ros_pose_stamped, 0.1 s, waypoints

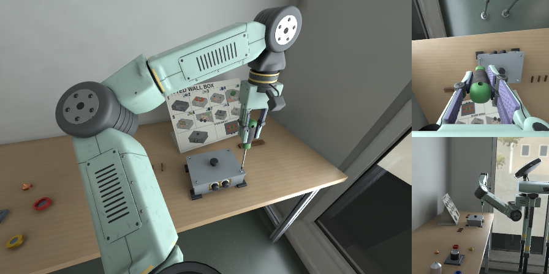R 540 -243 240, 1 0 -100, 8 100 0, 30. Base. Head -16 37. Camera 240 -23 491, 77 -21 -61, -27 -96 0
pose: {position: {x: 0.5403, y: -0.2428, z: 0.2400}, orientation: {x: 0.041, y: 0.999, z: 0.000, w: 0.003}}
gripper: {position: 0.0304}
base: {forward: 0.0000, left: 0.0000, turn_left: 0.000}
head: {pan: -0.272, tilt: 0.652}

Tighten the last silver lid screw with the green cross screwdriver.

pose: {position: {x: 0.5398, y: -0.2438, z: 0.2413}, orientation: {x: -0.323, y: 0.946, z: 0.000, w: 0.001}}
gripper: {position: 0.0000}
base: {forward: 0.0000, left: -0.0001, turn_left: 0.000}
head: {pan: -0.271, tilt: 0.652}
